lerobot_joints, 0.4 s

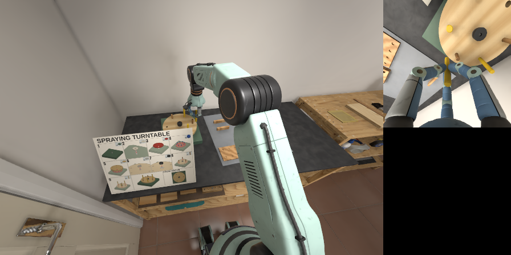R joints -9 39 64 -3 68 -4, 606 92 177, 2 -2 -100, 97 24 1, 6, tips 0 -10 146, 9 6 146, -10 6 146. Torso joints 274. Base. Camera 51 199 692, 66 -10 -74, -14 -99 0
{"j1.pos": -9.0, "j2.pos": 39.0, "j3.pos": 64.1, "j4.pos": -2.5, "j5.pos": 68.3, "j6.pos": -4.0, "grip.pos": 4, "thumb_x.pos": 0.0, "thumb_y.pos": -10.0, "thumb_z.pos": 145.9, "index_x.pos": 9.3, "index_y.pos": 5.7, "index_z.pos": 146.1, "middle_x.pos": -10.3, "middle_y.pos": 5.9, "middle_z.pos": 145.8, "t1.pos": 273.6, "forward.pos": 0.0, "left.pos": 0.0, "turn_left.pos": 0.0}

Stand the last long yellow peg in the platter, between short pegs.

{"j1.pos": -17.8, "j2.pos": 46.3, "j3.pos": 50.6, "j4.pos": -3.4, "j5.pos": 74.8, "j6.pos": 4.9, "grip.pos": 0, "thumb_x.pos": 0.0, "thumb_y.pos": 3.8, "thumb_z.pos": 138.2, "index_x.pos": -9.4, "index_y.pos": -4.9, "index_z.pos": 133.3, "middle_x.pos": 8.4, "middle_y.pos": -4.4, "middle_z.pos": 133.1, "t1.pos": 273.6, "forward.pos": 0.0, "left.pos": 0.0, "turn_left.pos": 0.0}
